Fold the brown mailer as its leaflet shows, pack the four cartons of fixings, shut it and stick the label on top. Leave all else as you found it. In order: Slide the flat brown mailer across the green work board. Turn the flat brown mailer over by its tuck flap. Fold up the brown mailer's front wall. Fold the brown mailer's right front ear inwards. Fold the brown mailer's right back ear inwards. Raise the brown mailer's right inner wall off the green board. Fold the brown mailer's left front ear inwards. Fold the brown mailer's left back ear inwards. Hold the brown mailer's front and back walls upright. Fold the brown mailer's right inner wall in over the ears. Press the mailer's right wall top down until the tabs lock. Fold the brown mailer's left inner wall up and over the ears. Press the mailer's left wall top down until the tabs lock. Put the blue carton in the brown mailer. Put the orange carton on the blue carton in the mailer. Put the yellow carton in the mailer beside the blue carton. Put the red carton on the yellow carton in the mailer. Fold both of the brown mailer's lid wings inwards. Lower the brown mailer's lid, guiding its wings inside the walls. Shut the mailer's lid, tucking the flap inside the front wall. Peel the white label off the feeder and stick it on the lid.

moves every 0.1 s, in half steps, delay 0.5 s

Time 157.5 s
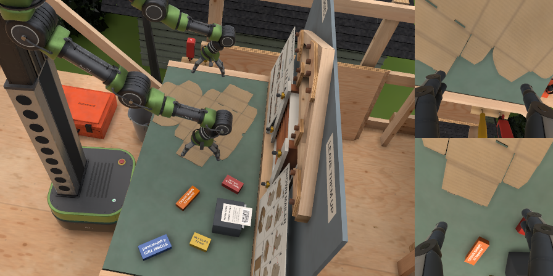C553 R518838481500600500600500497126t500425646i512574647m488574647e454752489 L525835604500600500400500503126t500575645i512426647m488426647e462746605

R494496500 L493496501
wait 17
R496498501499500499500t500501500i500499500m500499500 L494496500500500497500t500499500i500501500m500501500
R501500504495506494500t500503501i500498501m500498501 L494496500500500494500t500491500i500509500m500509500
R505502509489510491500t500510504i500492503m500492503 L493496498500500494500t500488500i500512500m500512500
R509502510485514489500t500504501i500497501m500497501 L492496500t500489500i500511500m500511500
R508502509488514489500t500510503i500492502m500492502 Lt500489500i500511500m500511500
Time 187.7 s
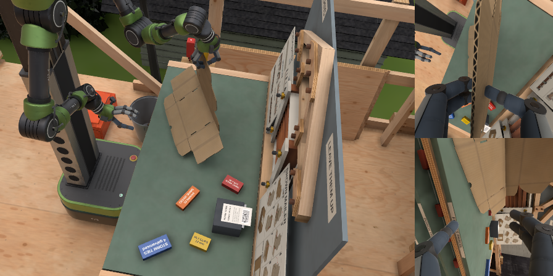C553 R442839523595526485526403495090t500446645i512553647m488553647e377767457 L510770544499600500598501519000t500508629i512493629m488493629e444767585

L466454522498528464500
L486458520499524469500
L494472514498516480500
L498484507
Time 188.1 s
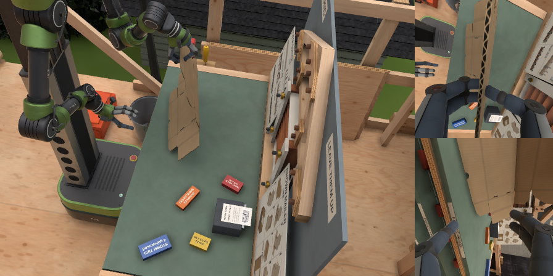C553 R442839523595526485526403495090t500446645i512553647m488553647e377767457 L490762545525597499597475499000t500508629i512493629m488493629e425776590

hold
hold
L497498503
R503500503
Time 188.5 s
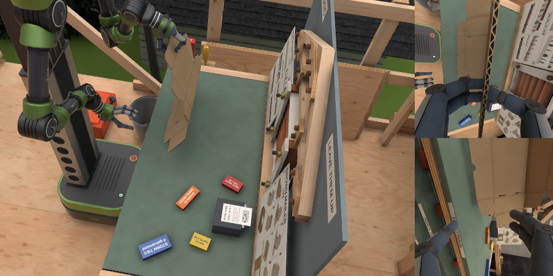C553 R442839523595526485526403495090t500446645i512553647m488553647e377767457 L488756547540592495591460487000t500508629i512493629m488493629e418779597

R522504510497500497500 Li500508495
R549512518497500494500 L498500504
R585520529498500491500
R616526536499500487500
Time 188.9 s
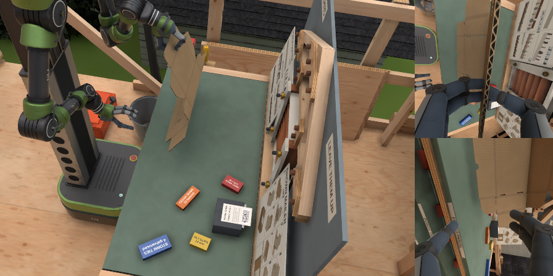C553 R442839523595526485526403495090t500446645i512553647m488553647e377767457 L488756547540591494590459486000t500508629i512493629m488493629e418779597

R634528536498500486500
R641526532496498487500
R633520520498498491500 Lt500489492
R621512507
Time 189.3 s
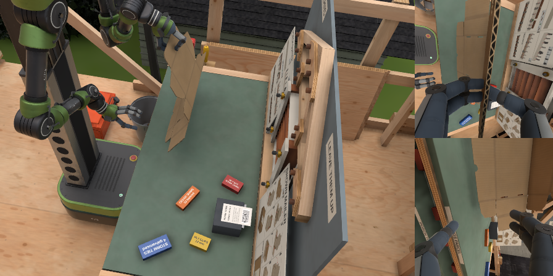C553 R449841526596523485523403496090t500446645i512553647m488553647e369770464 L488756547540591494590459486000t500508629i512493629m488493629e418779597

R596506497500500497500
R568502492
R539500495 L496506501
R517498498 L496518501
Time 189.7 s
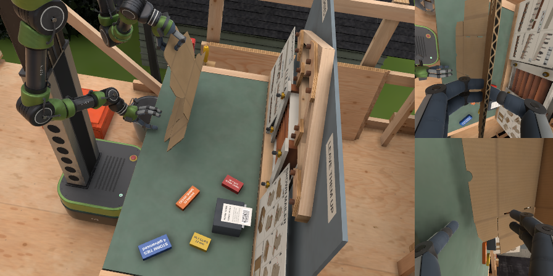C553 R476845531598515485515401498090t500446645i512553647m488553647e367777487 L488756548540591494590459486000t500508629i512493629m488493629e418779597

L506524500
L517522498500500503500
L533518498500500506500
R501500501500500503500 L546516494500500508500
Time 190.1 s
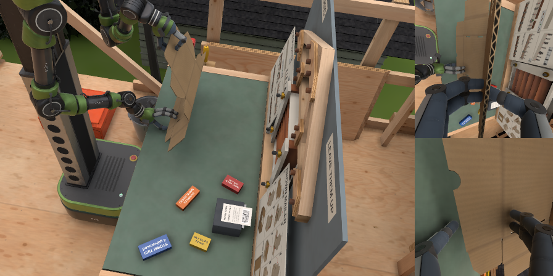C553 R487846530598514485514401498090t500446645i512553647m488553647e371780496 L488756548540591494590459486000t500508629i512493629m488493629e418779598

R499498501501500504500 L553520493501500510500
R497498503501500507500 L554524492502500511500
R491498502501500507500 L554530492502500514500
R489498502501500507500 L556534493502500514500
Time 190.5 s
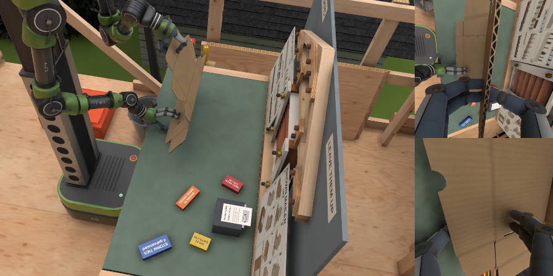C553 R488846530598515485514401498090t500446645i512553647m488553647e372780497 L492760547538592494591461486000t500508629i512493629m488493629e418779599

R486498502502500509500 L557540492502500517500
R486498502501500510500 L557544492503500519500
R486498502501500510500 L556546493502500520500
R483498502500500508500 L553548493502500520500
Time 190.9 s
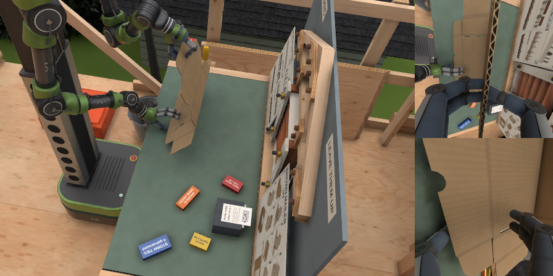C553 R488846530597519485518402497090t500446645i512553647m488553647e371780497 L502765545531595495594469486000t500508629i512493629m488493629e424778596

R481498503 L548550494502500520500t500488492i500507496m500507496
R477498504 L544552495503500519500
R474498504 L541554495503500519500
R474498504 L539554495503500519500
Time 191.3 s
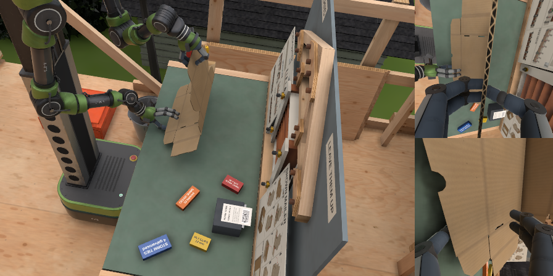C553 R486846530596524485523403497090t500446645i512553647m488553647e370780496 L511772544521598497597479485000t500508629i512493629m488493629e431775593

R474498504 L536556495502500520500
R474498504 L531558496502500520500
R477500504 L530558497502500520500
R480500505 L529558496502500517500
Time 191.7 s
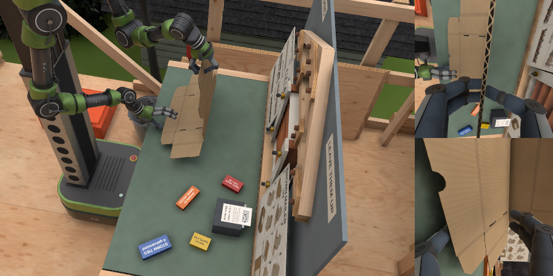C553 R482846531595526485525403496090t500446645i512553647m488553647e368779494 L519782543509600499598491485000t500508629i512493629m488493629e438772591

R486500502 L530554497502500517500
R491498502t500501501 L530552497502500517500
L529548496502500514500
L526544499502500511500
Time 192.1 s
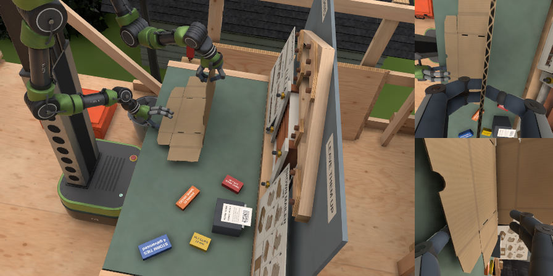C553 R478846531595526485525403496090t500446645i512553647m488553647e367778491 L525792542496600501599504485000t500508629i512493629m488493629e444769589

Rt500501500 L520536498501500510500
L513526499501500507500
L506516500
hold
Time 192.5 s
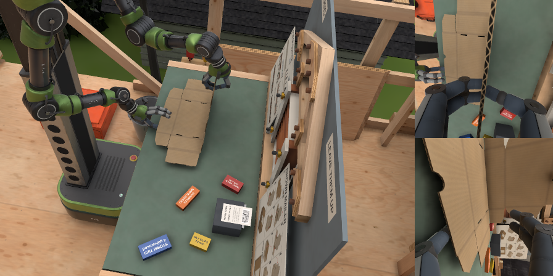C553 R476846531595526485525403496090t500446646i512553647m488553647e367778490 L531803541484599502598516485000t500508629i512493629m488493629e450765587

hold
L499500501
hold
Rt500500499 L499500501499500501500
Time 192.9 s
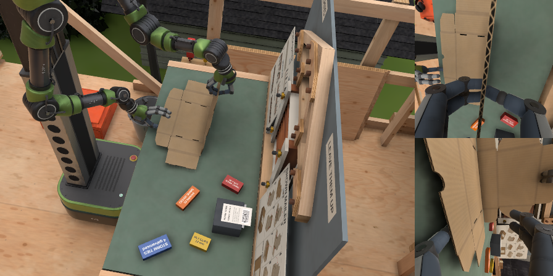C553 R476846531595526485525403496090t500446646i512553647m488553647e367778490 L533808540480598503597520485000t500508629i512493629m488493629e454762586

hold
hold
Lt500490493i500507497
Lt500495497i500503499m500503499
Lt500501500i500500501m500500501
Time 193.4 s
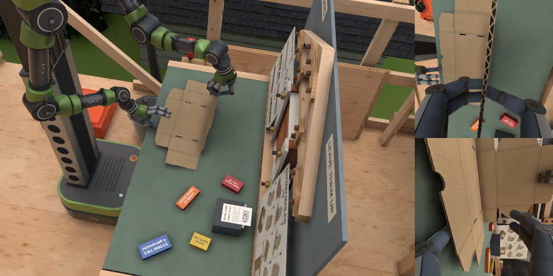C553 R476846531596526485525403496090t500446646i512553647m488553647e367778490 L534808540480598503597520485000t500508629i512493629m488493629e454762586

Lt500502500i500498500m500498500
R499500501501500501500 Lt500503500i500497500m500497500
Rt500500501 Lt500503500i500496500m500496500
Lt500510500i500490500m500490500
Lt500518500i500482501m500482501
Lt500524506i500476507m500476507
Lt500527516i500476516m500476516
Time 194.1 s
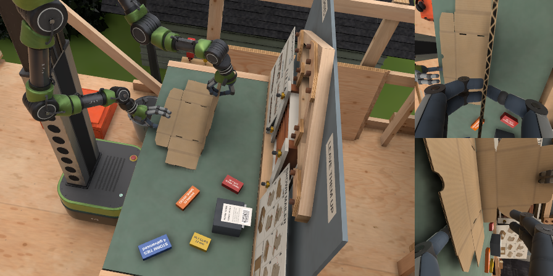C553 R476846531595526485526403496090t500446645i512553647m488553647e367778490 L534808540480598503597520485002t500510629i512491629m488491629e454762586

Lt500526515i500474515m500475515
hold
Li500489503m500489503
Lt500503501m500495501
